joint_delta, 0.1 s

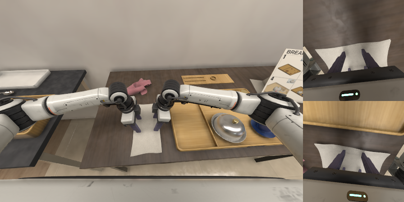R joints 66 26 -84 103 -110 80 165, 400 -24 844, -1 18 -98, -100 -3 0, 66. L joints 64 34 -83 110 -110 80 165, 392 71 844, 1 -18 -98, 100 3 0, 66. Torso joints 399. Base. Head 0 52. Camera 145 0 1361, 62 0 -78, 0 -100 0

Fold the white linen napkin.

R495498497495495495498500 L495498497496495495498500 B500500500 E501500
